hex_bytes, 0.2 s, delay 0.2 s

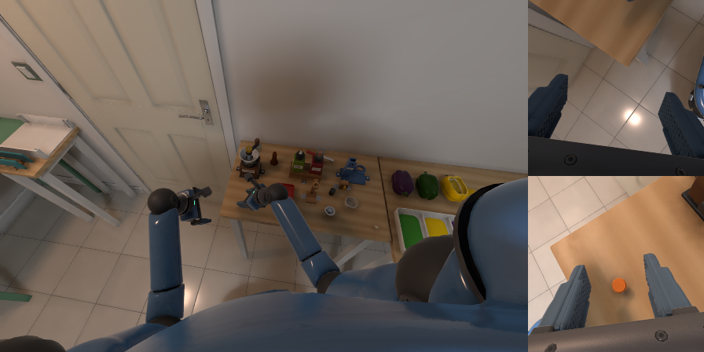R -79 799 423, -54 77 34, 54 0 84, 56. L -220 731 350, 24 90 36, 24 30 -92, 94. Base. Camera 864, 0 83 56, 100 0 0

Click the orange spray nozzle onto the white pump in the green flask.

798800884800800800A2F800800800800800800000800800800
